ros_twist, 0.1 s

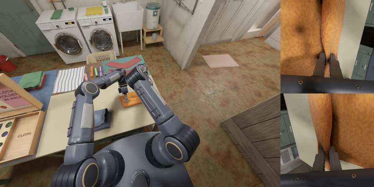R 467 -204 852, -67 0 -74, 74 0 -67, 9. L 464 -31 852, -67 0 -74, -74 0 67, 9. Base. Head -16 56. Camera 43 -20 1556, 54 -16 -83, -28 -96 0

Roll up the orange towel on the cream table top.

right_twist: {linear: {x: 0.001, y: 0.000, z: 0.003}, angular: {x: 0.01, y: -0.29, z: 0.00}}
right_gripper: {position: 0.007}
left_twist: {linear: {x: 0.001, y: -0.001, z: 0.005}, angular: {x: 0.01, y: -0.28, z: 0.00}}
left_gripper: {position: 0.007}
cmd_vel: {linear: {x: 0.000, y: 0.000}, angular: {z: 0.00}}
head: {pan: 0.00, tilt: 0.00}
